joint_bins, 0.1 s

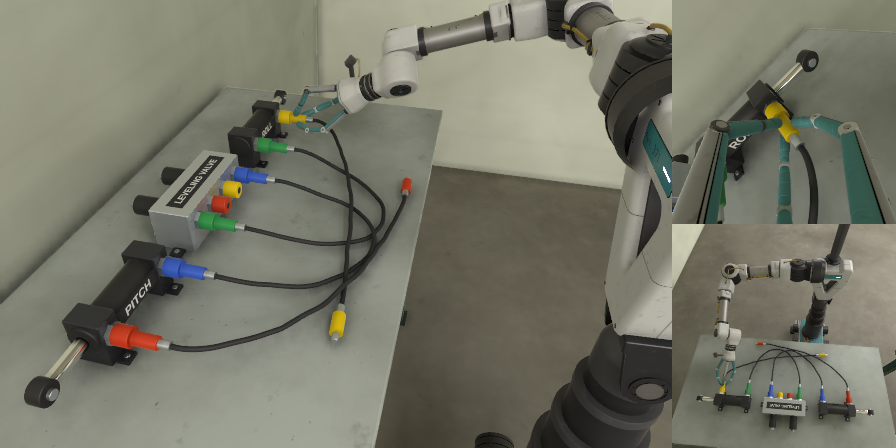R joints 99 86 -112 90 -132 18 26, 670 -595 63, 85 -15 -50, -52 -28 -80, 16, tips 0 -9 197, 12 11 198, -15 10 198. Torso joints 300. Base. Camera 295 543 644, 19 -77 -61, -97 -24 0

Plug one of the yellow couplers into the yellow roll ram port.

128 130 128 130 127 128 128 59 128 128 128 128 128 128 128 128 128 128 128 128 128
